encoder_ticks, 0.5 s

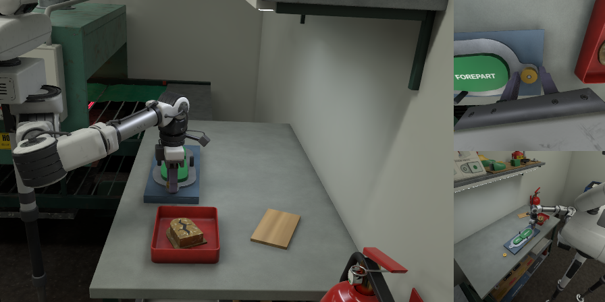R joints 76 96 -76 124 104 -98 -141, 613 -85 47, -1 0 -100, 20 -98 0, 40. Torso joints 526. Base. Camera 685 -1203 607, 6 92 -38, 100 -4 5
2910,3145,1181,3464,3226,935,445,40,526,0,0,2048

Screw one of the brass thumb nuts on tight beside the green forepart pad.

2912,3153,1177,3463,3231,943,519,15,526,0,0,2048
